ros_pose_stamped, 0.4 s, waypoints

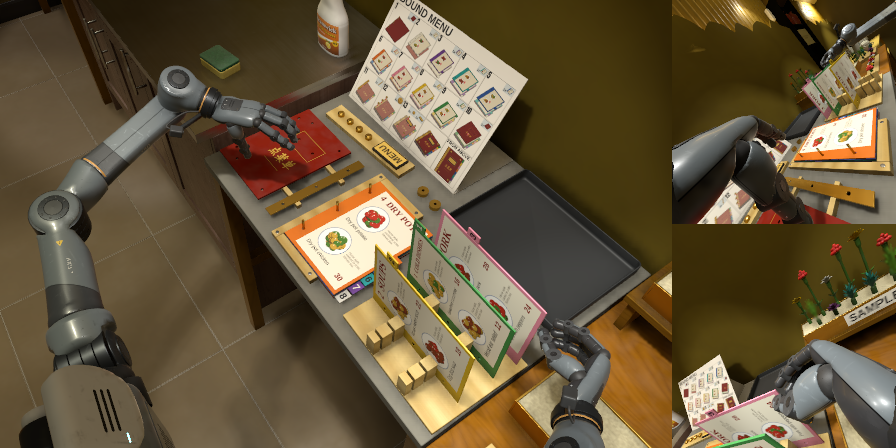R 717 -124 217, 14 94 -31, 99 -16 -4, 8, tips 17 34 123, 25 60 124, 6 59 125, -14 59 121. L 536 529 145, 37 -32 -87, -65 58 -49, 96, tips 17 13 122, 29 -106 123, 6 -107 125, -18 -107 121. Base. Camera 222 -327 1042, 30 53 -79, 87 -50 -1
right_pose: {position: {x: 0.7168, y: -0.1239, z: 0.2172}, orientation: {x: -0.625, y: -0.516, z: -0.437, w: 0.391}}
right_gripper: {position: 0.0084}
right_thumb: {thumb_x: 0.0166, thumb_y: 0.0343, thumb_z: 0.1233}
right_index: {index_x: 0.0246, index_y: 0.0595, index_z: 0.1243}
right_middle: {middle_x: 0.0056, middle_y: 0.0589, middle_z: 0.1247}
right_ring: {ring_x: -0.0137, ring_y: 0.0592, ring_z: 0.1209}
left_pose: {position: {x: 0.5356, y: 0.5292, z: 0.1452}, orientation: {x: -0.398, y: 0.882, z: -0.228, w: 0.108}}
left_gripper: {position: 0.0960}
left_thumb: {thumb_x: 0.0169, thumb_y: 0.0126, thumb_z: 0.1220}
left_index: {index_x: 0.0291, index_y: -0.1060, index_z: 0.1235}
left_middle: {middle_x: 0.0056, middle_y: -0.1069, middle_z: 0.1246}
left_ring: {ring_x: -0.0180, ring_y: -0.1070, ring_z: 0.1210}
base: {forward: 0.0000, left: 0.0000, turn_left: 0.000}

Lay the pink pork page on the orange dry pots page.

right_pose: {position: {x: 0.7430, y: -0.1263, z: 0.2000}, orientation: {x: -0.602, y: -0.556, z: -0.430, w: 0.379}}
right_gripper: {position: 0.0085}
right_thumb: {thumb_x: 0.0165, thumb_y: 0.0341, thumb_z: 0.1234}
right_index: {index_x: 0.0249, index_y: 0.0593, index_z: 0.1242}
right_ring: {ring_x: -0.0133, ring_y: 0.0594, ring_z: 0.1210}
left_pose: {position: {x: 0.5352, y: 0.5296, z: 0.1450}, orientation: {x: -0.398, y: 0.882, z: -0.229, w: 0.108}}
left_thumb: {thumb_x: 0.0168, thumb_y: 0.0126, thumb_z: 0.1220}
